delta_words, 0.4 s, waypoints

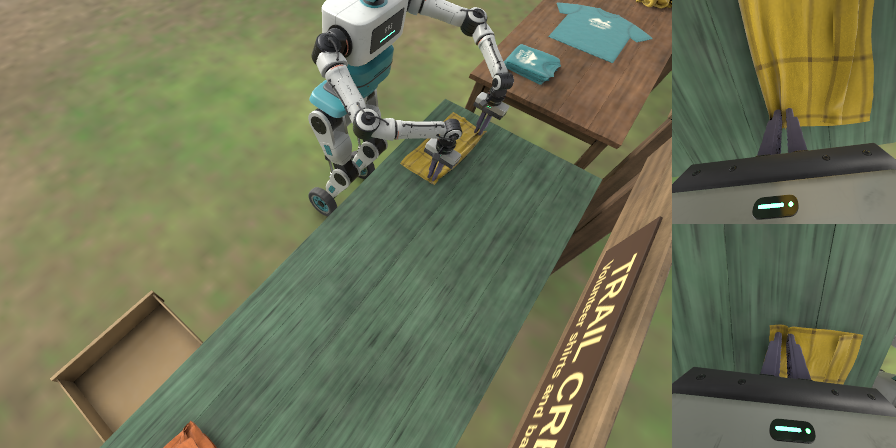R 418 1151 909, -1 100 0, -73 -1 68, 10. L 664 1151 1169, 0 100 -1, -73 1 68, 10. Base. Camera 1965, 2 86 51, 100 -2 0

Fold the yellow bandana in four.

R left 4 down 3 away 3 tipaway 0 close 4 L left 2 down 4 away 4 tipaway 0 close 10 B500500500
